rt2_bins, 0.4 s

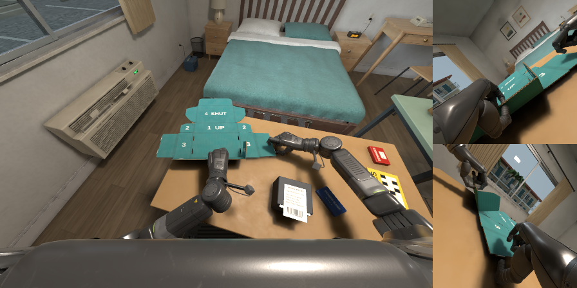R 459 -275 818, 23 44 -87, 40 77 50, 27, tips 16 17 107, 16 76 108, 6 43 74, -10 40 66, -22 39 60. L 379 -25 862, 53 0 -85, -84 7 -53, 0, tips 18 -38 105, 19 -52 107, 7 -44 67, -10 -40 59, -21 -40 54. Base. Head 0 54. Camera 71 -3 1410, 57 0 -82, 0 -100 0

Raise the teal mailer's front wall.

0 126 149 128 128 128 128 181 128 128 128 128 128 128 128 128 128 128 128 128 128 128 128 126 129 132 128 128 128 255 128 128 128 128 129 128 128 128 126 128 127 127 128 127 126 128 128 128 128 128
